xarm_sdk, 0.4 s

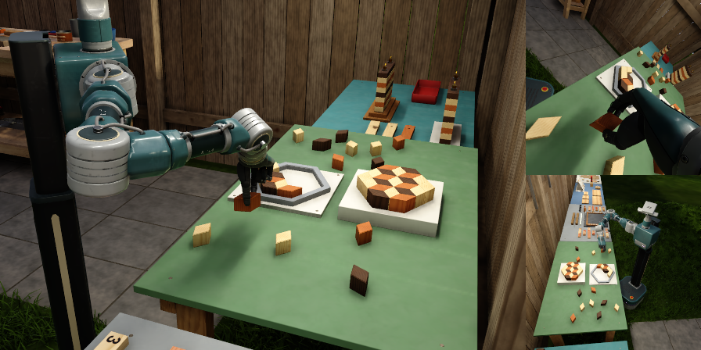R 334 -286 103, -1 0 -100, 45 90 -1, 30, tips 15 24 124, 24 69 126, 6 69 125, -10 41 57, -22 41 52. Base. Camera -20 -1319 650, 32 85 -41, 94 -35 1
arm.set_servo_cartesian([334.4, -286.1, 102.7, -179.7, -0.2, 153.5])
arm.set_gripper_position(265)
arm.move_thumb(15.2, 23.5, 124.2)
arm.move_index(23.8, 68.5, 125.6)
arm.move_middle(6.4, 68.5, 125.0)
arm.move_ring(-9.6, 41.4, 56.7)
arm.move_little(-21.6, 41.0, 51.9)
base.move(0.0, 0.0, 0.0)

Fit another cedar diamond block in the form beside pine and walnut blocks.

arm.set_servo_cartesian([418.3, -188.6, 111.5, -180.2, 0.0, 147.7])
arm.set_gripper_position(134)
arm.move_thumb(16.0, 34.6, 121.8)
arm.move_index(23.1, 63.3, 124.5)
arm.move_middle(6.0, 63.3, 123.9)
arm.move_ring(-10.6, 42.4, 55.8)
arm.move_little(-21.4, 41.5, 51.4)
